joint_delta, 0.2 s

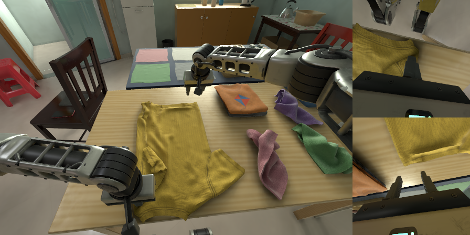R joints 87 20 -100 59 -102 63 -135, 647 -145 851, 38 0 -93, 1 100 0, 50. L joints 68 33 -100 135 62 -88 102, 240 87 783, 0 0 -100, 1 100 0, 0. Torso joints 359. Base. Head -6 46. Camera 120 -8 1234, 69 -7 -72, -10 -99 0

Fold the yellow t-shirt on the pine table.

R498502498505494494507497 L535490530515557479513500 B500500500
